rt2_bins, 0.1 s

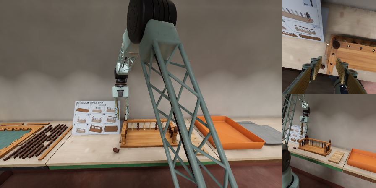R 731 85 1052, -22 7 -97, -30 -95 0, 52. Base. Head -21 20. Camera 67 176 1482, 88 -34 -34, -36 -93 0

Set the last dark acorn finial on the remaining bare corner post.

0 121 133 127 130 136 139 179 128 128 128 128 128
